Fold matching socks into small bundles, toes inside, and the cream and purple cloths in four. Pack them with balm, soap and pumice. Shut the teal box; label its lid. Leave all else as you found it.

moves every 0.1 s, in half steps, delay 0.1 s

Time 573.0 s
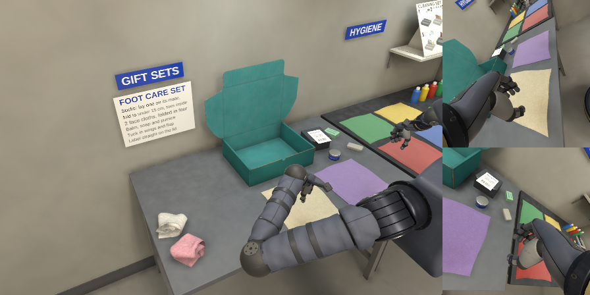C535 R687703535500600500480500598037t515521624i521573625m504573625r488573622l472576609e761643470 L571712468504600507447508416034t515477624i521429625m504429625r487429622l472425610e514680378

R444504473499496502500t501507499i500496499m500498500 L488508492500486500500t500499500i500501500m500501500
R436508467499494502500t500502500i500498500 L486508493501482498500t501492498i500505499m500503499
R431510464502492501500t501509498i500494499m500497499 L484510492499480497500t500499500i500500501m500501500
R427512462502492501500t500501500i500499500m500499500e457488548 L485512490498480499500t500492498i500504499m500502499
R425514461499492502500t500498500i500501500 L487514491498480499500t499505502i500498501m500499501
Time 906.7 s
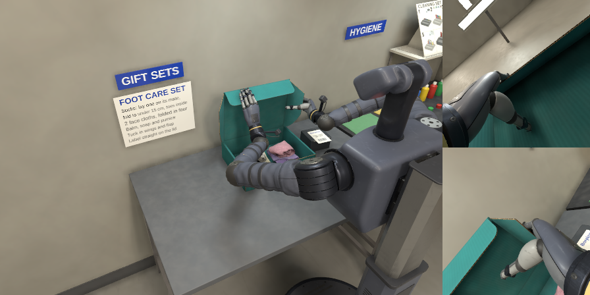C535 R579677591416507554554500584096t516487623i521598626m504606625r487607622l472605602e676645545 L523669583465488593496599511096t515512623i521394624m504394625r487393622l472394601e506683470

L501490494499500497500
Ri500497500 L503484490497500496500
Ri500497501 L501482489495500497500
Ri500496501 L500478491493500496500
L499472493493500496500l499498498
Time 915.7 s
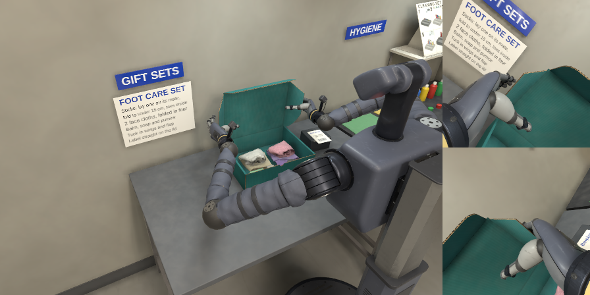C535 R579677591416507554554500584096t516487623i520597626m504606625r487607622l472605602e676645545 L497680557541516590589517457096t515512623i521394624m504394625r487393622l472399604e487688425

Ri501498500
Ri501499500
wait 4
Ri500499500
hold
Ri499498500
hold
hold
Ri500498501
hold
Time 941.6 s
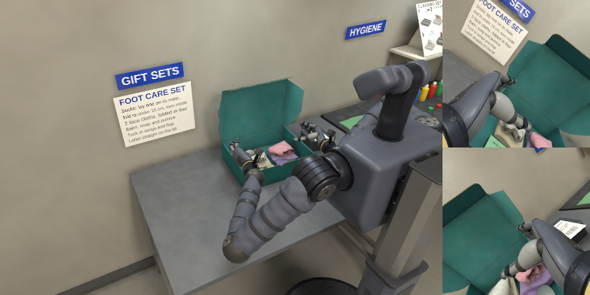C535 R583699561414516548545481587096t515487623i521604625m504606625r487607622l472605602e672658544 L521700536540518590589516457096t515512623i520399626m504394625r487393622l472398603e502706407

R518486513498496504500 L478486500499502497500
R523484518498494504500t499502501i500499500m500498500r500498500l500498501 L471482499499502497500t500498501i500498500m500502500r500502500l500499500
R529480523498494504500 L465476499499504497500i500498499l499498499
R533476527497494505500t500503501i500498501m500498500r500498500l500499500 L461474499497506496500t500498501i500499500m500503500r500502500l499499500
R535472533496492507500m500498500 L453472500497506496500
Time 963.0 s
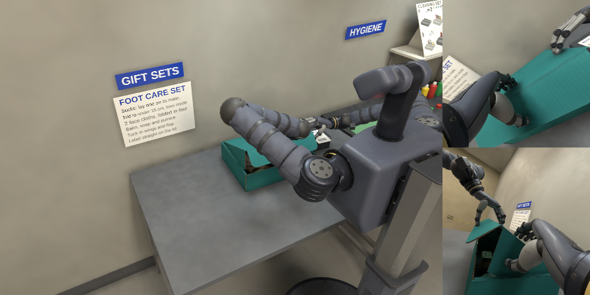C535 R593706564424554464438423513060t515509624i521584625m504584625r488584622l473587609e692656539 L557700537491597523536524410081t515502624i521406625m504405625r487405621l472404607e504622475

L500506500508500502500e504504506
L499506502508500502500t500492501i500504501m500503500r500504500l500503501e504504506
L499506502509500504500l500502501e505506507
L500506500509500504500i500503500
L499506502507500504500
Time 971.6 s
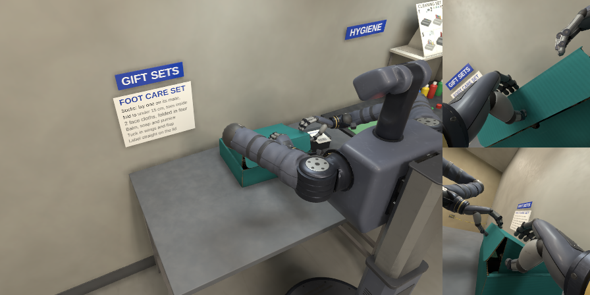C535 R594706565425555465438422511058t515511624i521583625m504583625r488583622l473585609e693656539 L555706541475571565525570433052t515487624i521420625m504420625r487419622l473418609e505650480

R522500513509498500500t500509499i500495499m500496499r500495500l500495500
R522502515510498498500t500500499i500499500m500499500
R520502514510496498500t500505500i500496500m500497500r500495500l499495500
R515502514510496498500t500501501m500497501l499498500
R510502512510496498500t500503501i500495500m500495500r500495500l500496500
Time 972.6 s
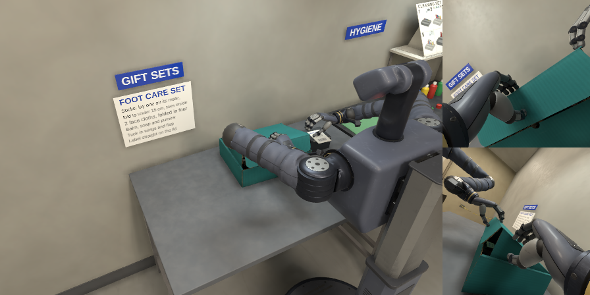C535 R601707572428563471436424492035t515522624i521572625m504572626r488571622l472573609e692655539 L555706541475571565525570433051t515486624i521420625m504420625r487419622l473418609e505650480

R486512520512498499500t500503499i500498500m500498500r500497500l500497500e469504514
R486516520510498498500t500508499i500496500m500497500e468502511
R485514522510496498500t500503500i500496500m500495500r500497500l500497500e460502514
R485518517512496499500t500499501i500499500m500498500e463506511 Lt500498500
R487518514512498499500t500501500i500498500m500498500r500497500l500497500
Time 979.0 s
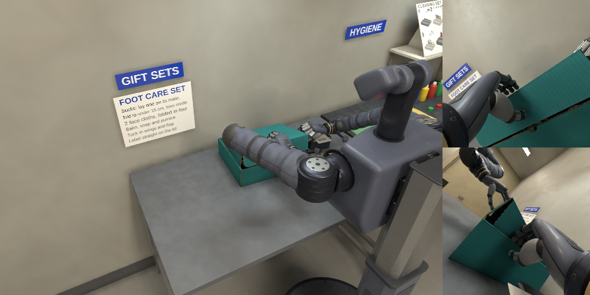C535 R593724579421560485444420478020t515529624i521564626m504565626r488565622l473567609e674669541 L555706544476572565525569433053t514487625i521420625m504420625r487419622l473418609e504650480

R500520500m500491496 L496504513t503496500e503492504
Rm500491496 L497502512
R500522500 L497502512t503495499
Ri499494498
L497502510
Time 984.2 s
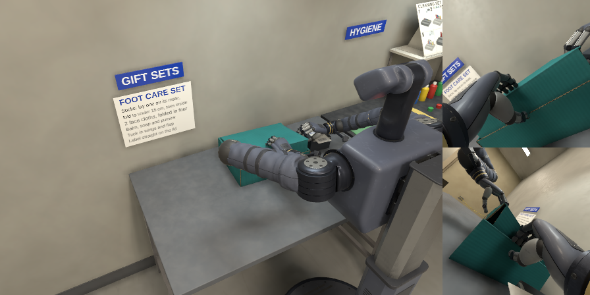C535 R593724579421559485444420478020t515529624i521564625m504565625r488565622l473567609e674669541 L555713543478578559527562427064t515492624i521413625m504413625r487414622l473412609e500662474

L501510498493500496500t500502500i500501500m500501500r500499500l500499500
L501512498490500497500l500499500e503494504
Rm500488495 L501512498492500498500i500501500m501501500r500498500l500499500
Ri499495500 L501512498493500496500t500501500
L501512498493500496500t500502500i500501500m501501500r500498500l500499500
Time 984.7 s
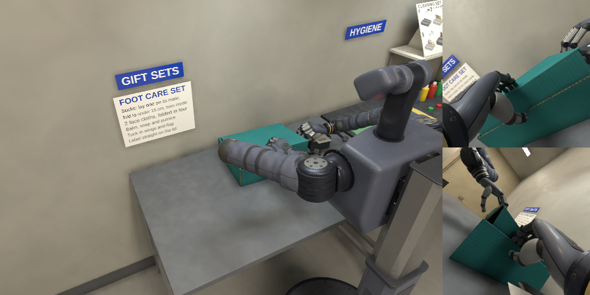C535 R593724579421559485444420478020t515529624i521564625m504565625r488565622l473567609e674669541 L556715541480582553528557423068t515494624i521411625m504411625r487413622l473410609e500661474

L500512500492500498500m500501500
Ri500495499 L500514500492500498500l500499499
L500514500493500496500i500502501
Ri501495499 L499512502495500497500l500499500
Rm502488495 L499512502
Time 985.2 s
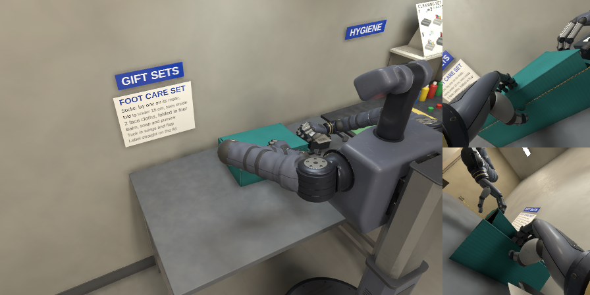C535 R593724578421559485444420478020t515529624i520564626m503565625r488565622l473567609e674669541 L556718540482586548530551419071t515495624i521410625m504409625r487411622l473410608e500662474

R500520500i501496499 L499512502496500498500m500503500
L499512502m500503501
L499512502
L501512503i500502500
Rm500488495 L501512503498500499500m499502500
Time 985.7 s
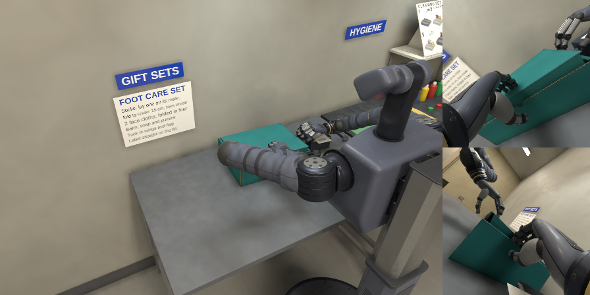C535 R592724579421560485444420478020t515529624i522564625m505564625r488565622l473567609e674669541 L556720539483587546530549418070t515495624i521411626m504411626r487411622l473409608e500663473

L499514502
L499514502498500499500i500501499
Ri499497499 L499512502e503498504
L499512502498500499500
L499510502i500499500
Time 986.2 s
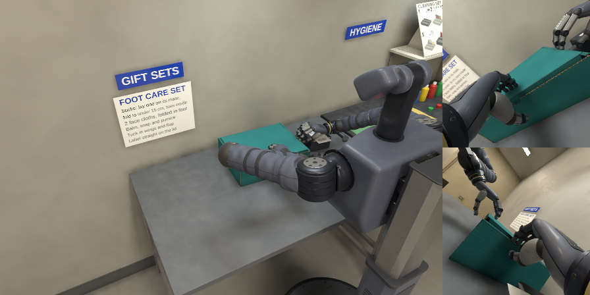C535 R592724579421560485444420478020t515529624i521564625m504564625r488565622l473567609e674669541 L557723539483587546530549418069t515495624i521412625m504410626r487411622l473409608e500664474

L499510502m500502499
L498510504498498499500
L498508504
L501504503498500499500
L501504503
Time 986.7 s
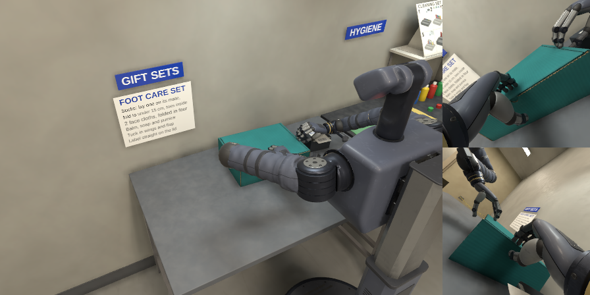C535 R592724579421560485444420478020t515529624i521564625m504564625r488565622l473567609e674669541 L557725539483588545531548418070t515495624i521411625m504410625r487411622l473409608e501665474

Rm501489496 Lm501502500
Ri501497500
hold
Lm500502501
L499504502
hold
L498506504
Ri499496499m500488496
hold
L499506502
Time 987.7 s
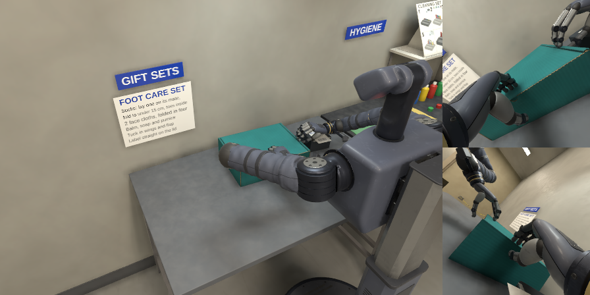C535 R592724579421560485444420478020t515529624i522565626m504565625r488565622l473567609e674669541 L557726539484588545531548418069t515495624i521411625m504411626r487411622l473409608e501665474

hold
L500506504
hold
hold
hold
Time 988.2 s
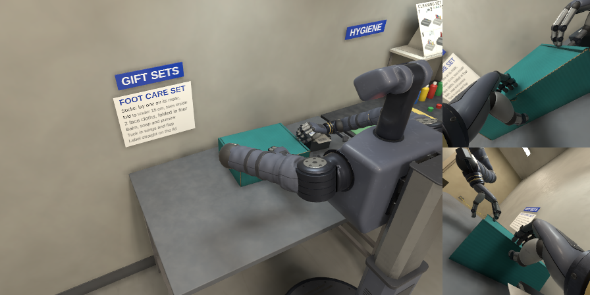C535 R592724578421560485444420478020t515529624i521564625m504564625r488565622l473567609e674669541 L557726539484588545531548418069t515495624i521411625m504411626r487411622l473409608e501666474

Lm501501500
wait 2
R504510500 L499494502496500500500t500499500i500501500m500502499l500501500
R506498501 L499486502492500498500
R507488499m501489495 L501480503493500496500m500501500
R511480501m501492496 L502476501495500497500m500499500
R509474500i500502501m500503501 L500476500494500499500
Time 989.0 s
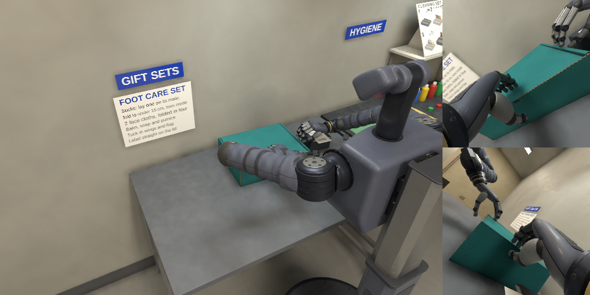C535 R593723578422561485442421478013t515529624i521561625m504554622r488565622l473567609e677667542 L557723539485590541532543416067t515495624i521412625m504413625r487411622l473410608e500663474

R504474500i500503501m499509504 L498480499494500499500e493476501
R502484501m499510504 L500488500
hold
hold
hold
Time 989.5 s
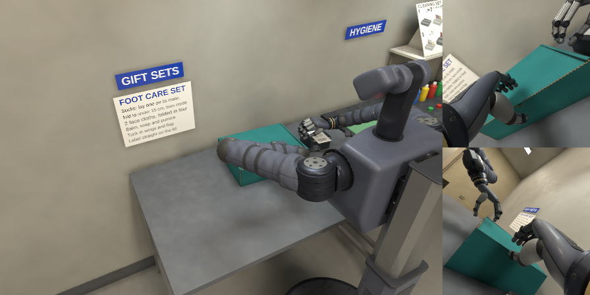C535 R594718579422561485442421478019t515529624i521564626m504564625r488565622l473567609e680663542 L557720539485592538532540414068t515495624i521412625m504412625r487411622l473410608e499660474

R503496499494506499500 L498496499498502499500r501501500l500501501
R505488498487510498500i500501500r500501500l500501500 L497492501496504498500t500498500i500502500
R508482497483514498500 L496488503496504498500t500499500i500501500m500501500
R510480498479518498500t500499500m500501500 L496486505495504497500i500501500m500500501r500502500l500501500
R510476498475520497500 L493484505492506498500t500499500i500501500m500502500
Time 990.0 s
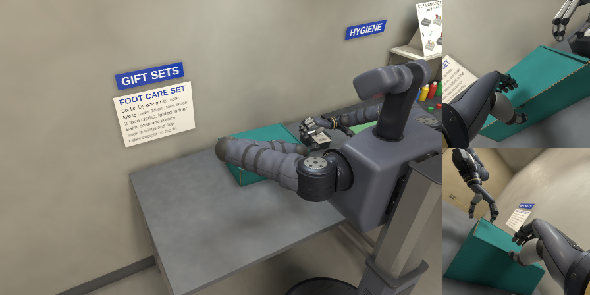C535 R596715578422561485440421492020t515529624i521564626m504564625r488565622l473567609e684661541 L556718540487593536530538412066t515494624i521413625m504412625r488412622l473411609e498658473

R511474496472522498500i500501500 L492482507492506498500m499500500r500502500l500501500
R513474495472524498500 L492482507495506497500t500494500i500504500m500502500
R512474497472524498500r500501500 L492482507495506497500t500498500i500502500m500502500r500502500l500502500
R512478497472524498500 L492484507492506498500t500494500i500504500
R512480497470524497500m500501500l500501500 L492484507492506498500t500499500i500501500m500503500r500502500l499502500
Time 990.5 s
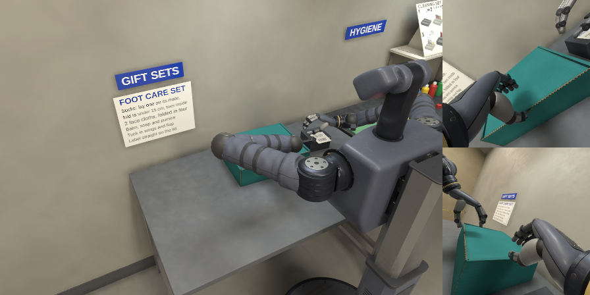C535 R599708578421559487440425526022t514529624i521565626m504565625r488566622l473568609e697656536 L554713541491595530525531408060t515490624i521416625m504414625r488414622l473413609e495653470

R513482495470522497500 L491484509493506496500m500502500e494472495
R513484495472522498500t501499500e534484481 L491486509493508496500i500501500m500500501r500502500l500501500e495474491
R513486495472524498500 L491488509492508498500m500501500l500501500
R512490497472524498500i500501500 L491488509494506499500m499500500r500502500l500502500
R513496495471522499500t500499500 L489490508495506497500t500494500i500503500m500502499
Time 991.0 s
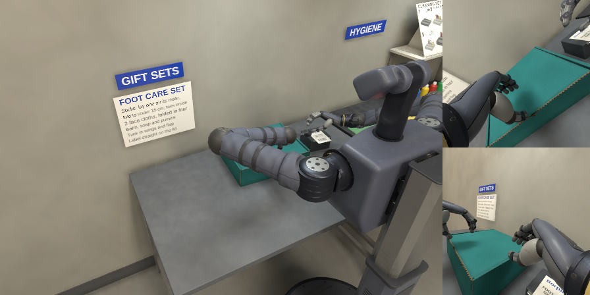C535 R603704577419558489447439559023t515528624i521566626m504566625r488566622l473568609e707652531 L552709544495597523520523405057t515489624i521418625m504416625r488417622l473415609e493646468

R513498495470522501500 L488490510495508497500t500497500i500502500m500503500r500503500l500502500
R515500496471524504500 L488492510494508499500t500496500i500502500m500502500
R515502496474524507500m500501500r500501500l500501500 L488492510494508499500t500491499i500506500m500504500r500503500l500502500
R516502494472522511500 L489492513496508500500t500499500i500501500m500501500l500502500
R518502495472522511500 L487490514496508500500t500494499i500504500m500503500r500503500l500503500
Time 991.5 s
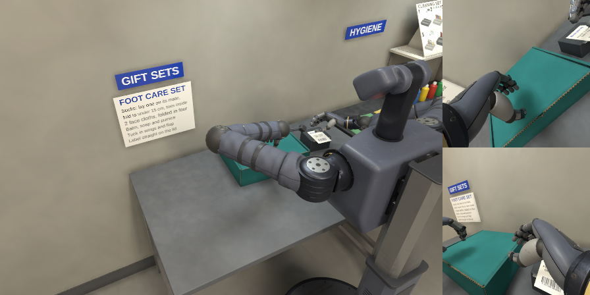C535 R606703576415552492465457583024t515527624i521566626m504566625r488567622l473569609e715653524 L549707546498598517513518402045t515481624i521423625m504420625r488420622l473418609e491643466

R518502495473524509500 L485492513496508500500t500503500i500500501m500503500
R516500494473524509500t500499500i500501500l500501500 L485494513496508500500t500501500i500502500m500504500r500503500l500503500
R516502494472524511500 L485494513496510500500t500498500m500501500
R516502494472524511500 L484492514496510500500t500491499i500504499m500501500r500503500l500503500
R516502494472524511500 L486494515494508499500t500499500i500501500e499482497
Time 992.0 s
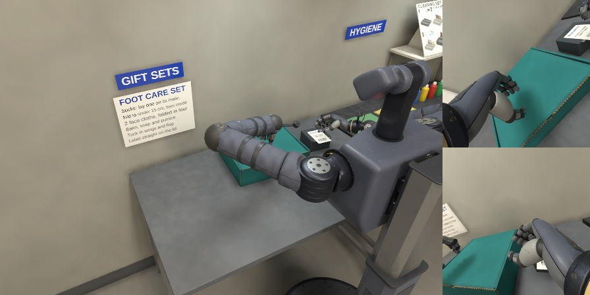C535 R611704575409542499489479597026t515526624i521567626m504567625r488567622l473570609e720655519 L545705550499599513504513401041t515480624i521425625m504424625r488424622l473422609e490640465

R516502494472524511500m500501500r500501500 L486494515494508499500t500495500i500505500m500503500r500503500l500503500e502484501
R516502494472522511500 L484494514496508500500t500502501i500499500m500501500e502488501
R516500494472522511500t500499500i500501500 L484496514496508498500t500495500i500503500m500501500r500503500l500503500e502492501
R514500494473524509500 L484498514496508500500t500501500i500501500m500503500e502492501
R514500494473524509500 L485496513496508500500t500497500m500501500r500503500l500503500e502492501
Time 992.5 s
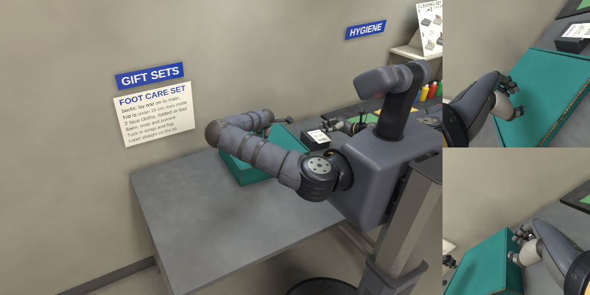C535 R615703573406533510512505599027t515526624i521568626m504568626r488568622l473570609e722653516 L541704554501600508496508400034t515475624i521428625m504425625r488428622l473426609e490636465

R514502494472522511500 L487496514496508500500t500492498i500505499m500503499e505492504
R512502495474522512500m500501500r500501500l500501500 L487498514496508500500t500501500i500501500m500502500r499502500l500502500
R512502495477524515500 L487500514497510501500t500497500i500502500
R512504495480524519500 L488500512497508501500t500502502m500502501r500502500l500502500
R510506494481524520500 L488500512498508499500t500503501i500500501
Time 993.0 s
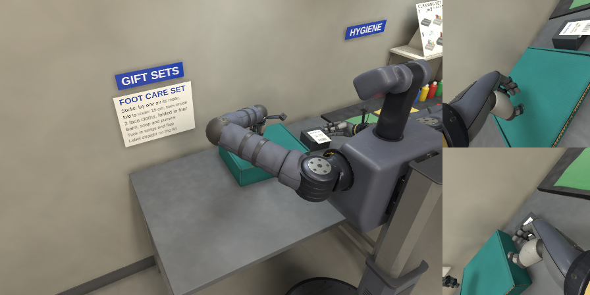C535 R619704572406525524531532590028t515525624i521568626m504569626r488569622l473571609e723652515 L537703558500600504488504401027t515472624i521431625m504429625r487431622l473429609e491635466

R510508494481524522500 L488500512498508499500t500497499i500502500m500502500r500503500l500503500
R510510494481524522500 L488500512497508501500t500499500m500503500r500502500
R508512493481524522500t500499500 L488500512497508501500t500495499m500501499r500502500l500503500
R508514493481524522500 L488500512497508501500t500491498i500504499m500502499
R510514494481524520500 L488500512497508501500t499500500i500499500m500501500r500502500l500502500
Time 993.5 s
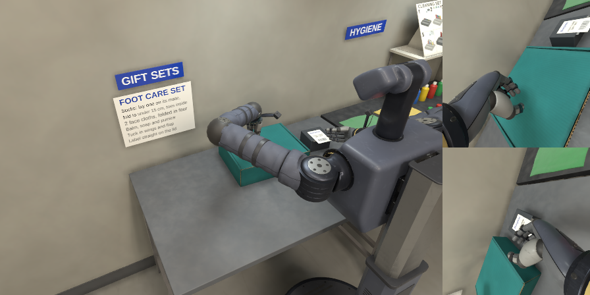C535 R622706571410512542542555572028t515525624i521568626m504569626r488569622l473571609e723654516 L534703561501600501480502402023t515470624i521433625m504432625r488434622l473432609e492636467

R508516493481524520500 L488500510496508500500t500497499i500501500m500502500
R507516495481524522500 L488500510496508500500t500502502m500502501r500503500l499502500
R507518495481524522500e488508512 L488500510497508501500i500503500m500504500
R505518494481524520500i500501500l500501500e486506515 L488498510497508501500t500500501m500504500r500503500l500503500
R504518495481524520500 L488500510497508501500i500503501m500504500
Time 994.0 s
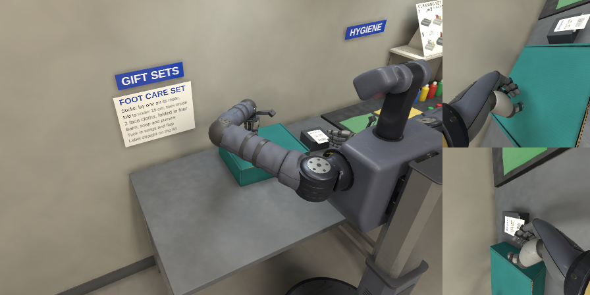C535 R625711570421505561543575550029t515525624i521568626m504569626r488569622l473571609e720656518 L530703564500600498473498404017t515468625i521436625m504436625r488437622l472435609e493638469

R504520495481524522500 L488500510497508501500t500498499i500503500m500504500r500502500l500503500e508502511
R504520495481524522500 L489500513497508501500t500499500i500502500m500501500
R504518497483526521500 L489498513497508501500t500495499m500501500r500501500
R503522499485524522500 L491500509497506501500t500499500i500502500m500502500r500501500
R502524501486524524500 L490500511497506501500t500496499r500501500l500501500
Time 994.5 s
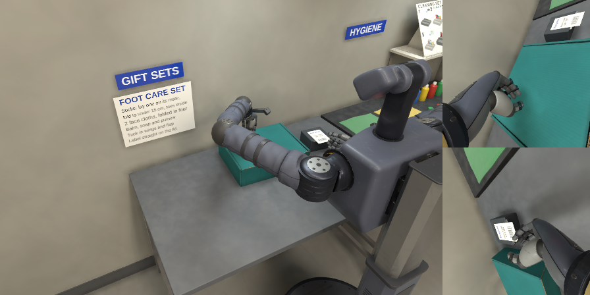C535 R626716570437502577535590526029t515525624i521569626m504569626r488569622l473572609e716659521 L527703567499600495465495406011t515465624i521439625m504439625r488440622l472438609e496640472

R499526502488524525500 L491502509497506501500t500501500i500502500r500501500
R498530504488524525500 L491502509497506501500t500497500r500501500l500501500
R498532504488524525500 L491504509499506502500t501492498i500504499m500502499
R500534504488524525500 L493504510499506502500t500501500i500501500m500501500r500501500l500501500
R498532504491522522500 L493502510t500496498i500504499m500503499
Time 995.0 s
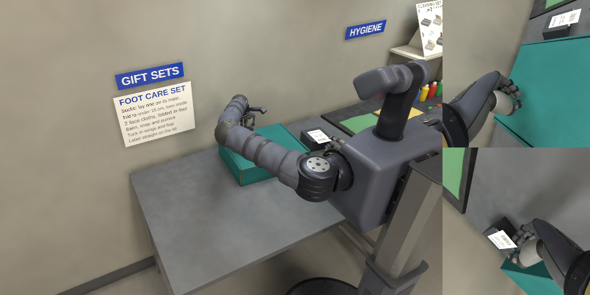C535 R627724571456499590515598508029t515525624i521569626m504569626r488569622l473572609e712665524 L525704570498600493460493409002t516460623i521443625m504442625r488441622l472439609e498642475

R497530505493518519500 L494502508497504501500t499502501i500499500m500499500
R497524505492514516500 L495502506t500493498i500503499m500501499
R496518503494512513500 L496502505500502500500t501488496i500505498m500502499
R498510499496506507500 L497500501500502500500t502486495i500507498m500504499
Lt501490496
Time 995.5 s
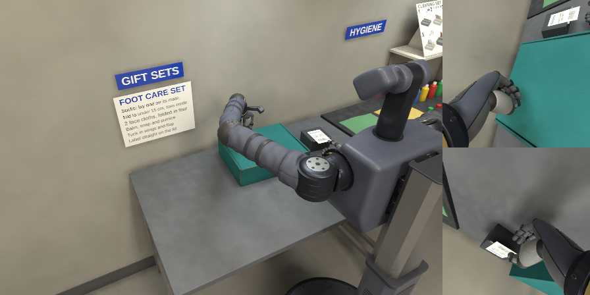C535 R627731573471500596500600500029t515525624i521569626m504569626r488569622l473572609e708671525 L523705571497600492457491410000t515455621i521445624m504444624r488442622l472440609e500644477

R500500500500500500500 Lt500510503i500498501m500497501
Lm500497502
Ri500499500
R500500504
R498498508t500501500i500498500m500499500r500499500l500498500
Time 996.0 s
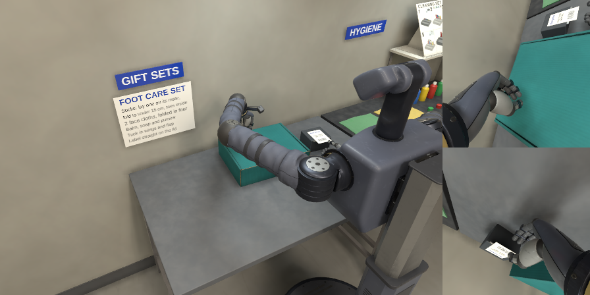C535 R627731573471500596500600500029t515525624i521569626m504569626r488569622l473572609e708671525 L523704571497600492457491410005t515463624i521443625m504443626r488442622l472440609e501644477

R496498513
R494500517r500498500l500497500
R495500520t501506499i500496499m500498499
R495498520t500503500i500498500m500497500r500498500l500498500
R495498520t500505499i500496499m500498499
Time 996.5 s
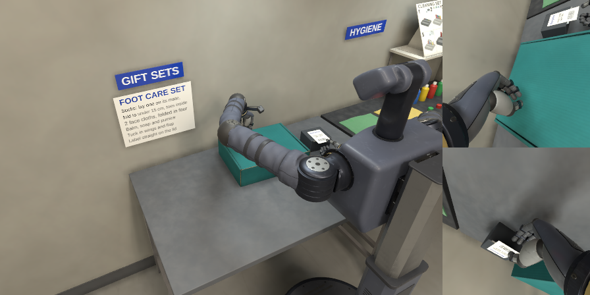C535 R626731578471500596500600500023t515528624i521565625m504567625r488567622l473569609e707671526 L523704571497600492457491410006t515464624i521443625m504443626r488442622l472440609e501644477

R496500518t500501500i500499500m500498500r500497500l500498500
R496500518t500504499i500497499
R494500517t500500501i500500501m500498501l500498500
R495500515t500503500i500498500m500499500
R497500510t500499501i500501500
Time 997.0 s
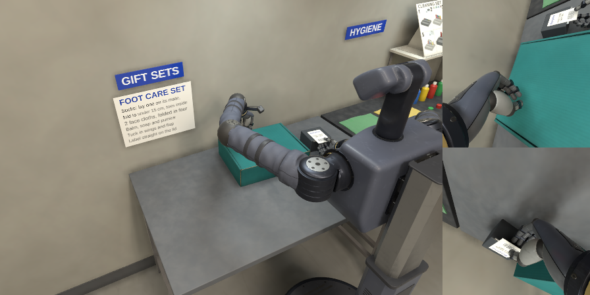C535 R624731582471500596500600500017t515531624i521563625m504564625r488564622l473567609e705671527 L523704571497600492457491410006t515464624i521443625m504443626r488442622l472440609e501644477

R498498504
R499498502i500501500
hold
hold
Rt500505500i500497500m500496500r500495500l499496500
Ri500496500r500494500l499495500
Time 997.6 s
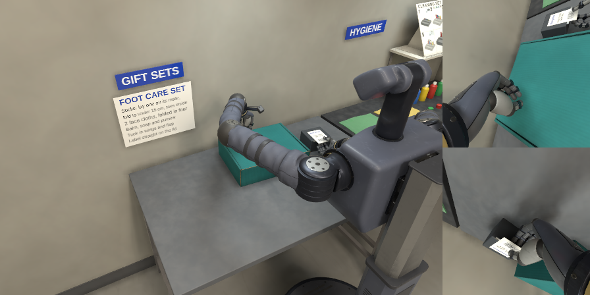C535 R624731584471500596500600500018t515531625i521563625m504564625r488564622l473566609e704671528 L523704571497600492457491410006t515464624i521443625m504443626r488442622l472440609e501644477

Rt500505500i500496500m500496500r500494500l500495500
Rt500505500i500496500m500495500r500494499l500494500
Rt500505500i500496500r500494499l500494500
Rt500505500i500496500m500495500r500494500l500494500
Rt500505500i500495500m500495500r500496500l500495500
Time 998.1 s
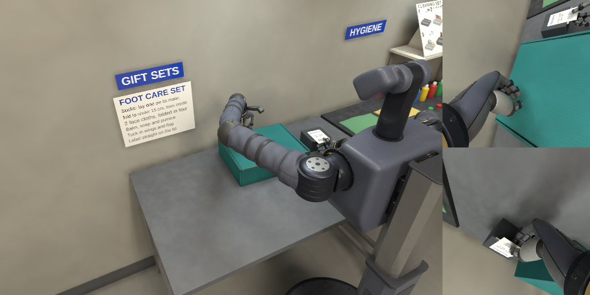C535 R624731584471500596500600500003t515539625i521557625m504556625r488554621l472557609e704671528 L523704571497600492457491410006t515464624i521443625m504443626r488442622l472440609e501644477

Ri500495500m500495500
Rt500501500i500495500
Rt500508497i500498499m501499499r500498500l500498500
Rt501517493i500495497m501498498
Rt502523490i499492496m501496497
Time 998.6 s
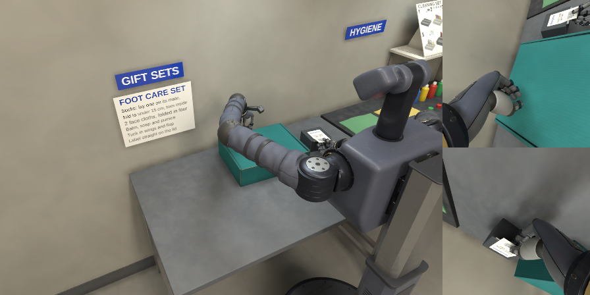C535 R624731584471500596500600500000t515541625i521553626m504553626r488550622l472552610e704671528 L523704571497600492457491410006t515464624i521443625m504443626r488442622l472440609e501644477

Rt502519492i499491496
Ri499490496m500493497r500499500l500499500
hold
hold
hold
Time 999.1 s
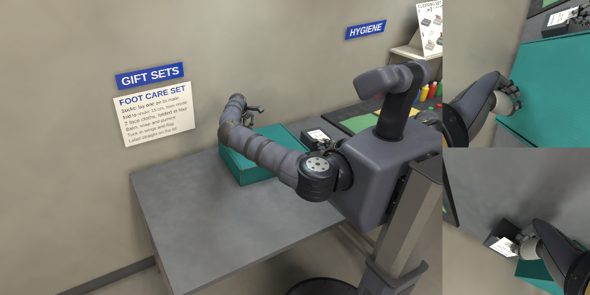C535 R624731584471500596500600500000t515543624i521553625m504554625r488549622l472551610e704671528 L523704571497600492457491410006t515464624i521443625m504443626r488442622l472440609e501644477

hold
hold
R501500498498500499500
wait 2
R501500498498500499500
R501498498
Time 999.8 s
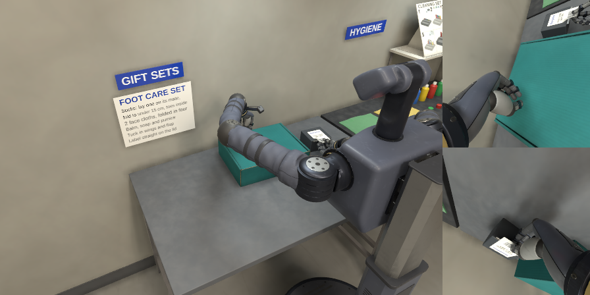C535 R624731584470501596500600500000t515543624i521553625m504554625r488549622l472550609e704671528 L523704571497600492457491410006t515464624i521443625m504443626r488442622l472440609e501644477

R501498498498500499500
R501498498496500498500
R501496498
R501496498497500501500
R501494498496500500500
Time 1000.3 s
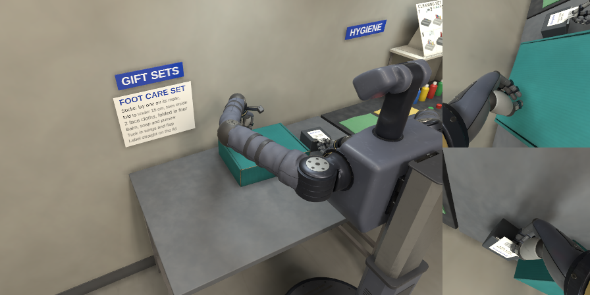C535 R624730584470503595502600497000t515543624i521554625m504554625r488549622l472550609e704670528 L523705571497600492457491410006t515464624i521443625m504443626r488442622l472440609e501644477

R501494498496500498500
R501494498496500498500
R501496498496500500500
R501494498496500500500
R501494498495500497500
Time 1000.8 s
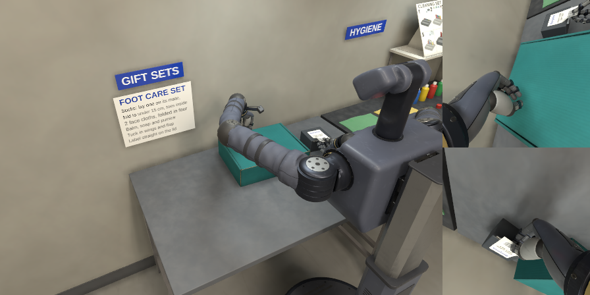C535 R624730584470508595502600493000t515543624i521554625m504554625r488549622l472550609e705668529 L523705571497600492457491410006t515464624i521443625m504443626r488442622l472440609e501644477

R501494498495500497500
R499494497496500498500
R501494498496502500500
R500492500496502500500
R499492502495500497500
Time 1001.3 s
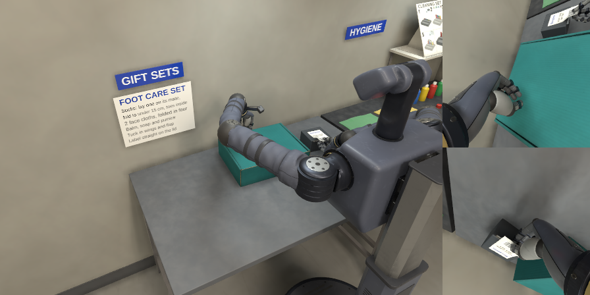C535 R624728583471513595504599488000t515543624i521554625m504553625r488549622l472550609e705667529 L523704571497600492457491410006t515464624i521443625m504443626r488442622l472440609e501644477

R499494502495500497500
R500496500496500498500 L500500500
R500494500496500498500
R500494500494500499500
R500494500494500499500
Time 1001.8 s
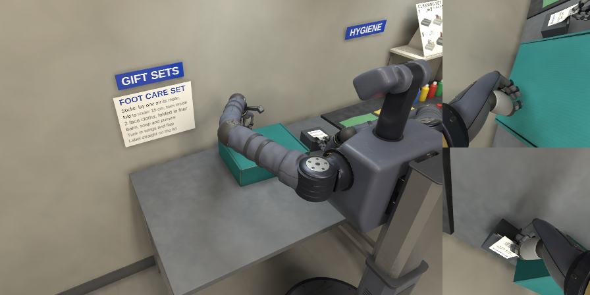C535 R624727584471517594506598484000t515543624i521554625m504553625r488549622l472550609e705665530 L523704571497600492457491410006t515464624i521443625m504443626r488442622l472440609e501644477

R500494500
R499494502496500498500
R499492502495500497500e497488505
R499492502494500499500t503518493m500493496e497486505
R500494500494500499500
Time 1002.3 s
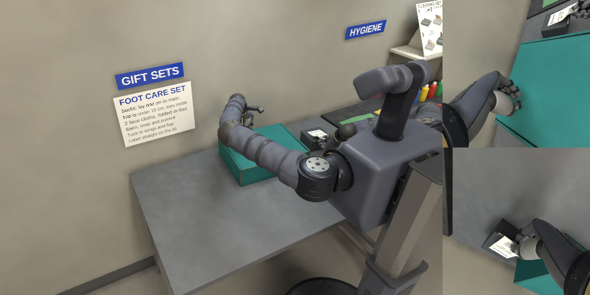C535 R624725584472522593507597479000t515543624i521554625m504553625r488549622l472550609e704663530 L523704571497600492457491410006t515464624i521443625m504443626r488442622l472440609e501644477

R500494500
R500494500496500498500
hold
hold
hold
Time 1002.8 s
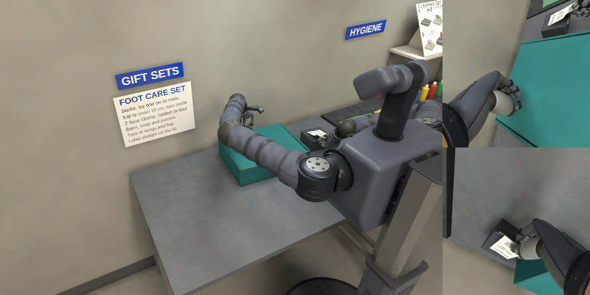C535 R624724584472526592508596475000t516543624i521554625m503553625r488549622l472550609e704661531 L523704571497600492457491410006t515464624i521443625m504443626r488442622l472440609e501644477

R500498500
R500496500498500499500
R499492502496500500500
R499490502494500499500i499489495m501494497
R500492500495500497500
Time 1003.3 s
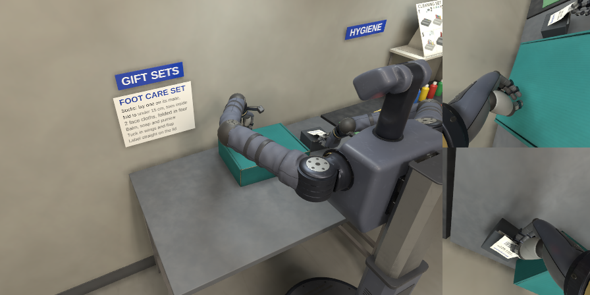C535 R624723584472529592508596473000t516543624i521554625m503553625r488549622l472550609e704660531 L523704571497600492457491410006t515464624i521443625m504443626r488442622l472440609e501644477

R500492500496500498500
R499490502496500498500
R499488502496500498500
R500488500496500500500
R500488500496500500500
